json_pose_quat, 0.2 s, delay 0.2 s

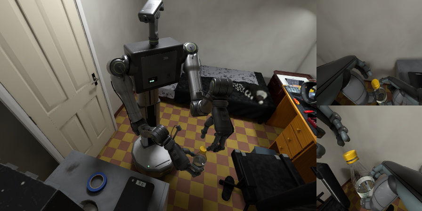R 694 -64 241, 27 74 -61, 94 -34 -1, 52, tips 18 21 148, 28 91 149, 7 90 149, -12 51 67, -26 50 60. L 690 -42 407, -4 -29 -96, -98 20 -2, 49, tips 18 -22 148, 28 -89 149, 7 -89 149, -12 -48 79, -26 -47 71. Camera 933 -402 946, -68 33 -65, 44 90 0
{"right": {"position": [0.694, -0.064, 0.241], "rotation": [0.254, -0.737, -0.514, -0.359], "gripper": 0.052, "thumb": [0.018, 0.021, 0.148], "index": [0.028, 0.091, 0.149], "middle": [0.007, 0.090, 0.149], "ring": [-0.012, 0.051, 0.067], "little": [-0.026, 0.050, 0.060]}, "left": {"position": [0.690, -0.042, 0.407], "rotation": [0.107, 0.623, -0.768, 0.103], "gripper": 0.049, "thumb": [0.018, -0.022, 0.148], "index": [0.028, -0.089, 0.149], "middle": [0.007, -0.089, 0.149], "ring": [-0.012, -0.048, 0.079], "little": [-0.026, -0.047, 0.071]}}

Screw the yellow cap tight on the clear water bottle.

{"right": {"position": [0.694, -0.063, 0.242], "rotation": [0.253, -0.737, -0.514, -0.358], "gripper": 0.037, "thumb": [0.020, 0.037, 0.145], "index": [0.027, 0.082, 0.148], "middle": [0.007, 0.083, 0.147], "little": [-0.025, 0.049, 0.061]}, "left": {"position": [0.693, -0.046, 0.404], "rotation": [0.112, 0.635, -0.759, 0.095], "index": [0.028, -0.088, 0.149], "ring": [-0.012, -0.048, 0.078], "little": [-0.025, -0.046, 0.071]}}
